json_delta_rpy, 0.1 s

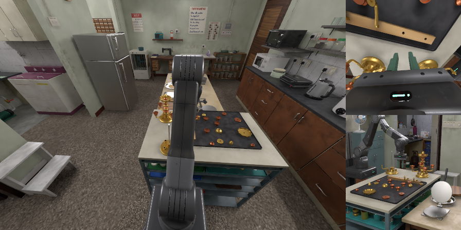R 599 -67 126, -5 12 -99, -94 -34 1, 28. Base. Camera -82 6 679, 79 6 -61, 7 -100 0

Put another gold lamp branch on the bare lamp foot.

{"arm": {"position": {"x": 18.8, "y": -11.8, "z": -5.2}, "rotation": {"roll": 0.1, "pitch": -0.3, "yaw": -3.6}}}
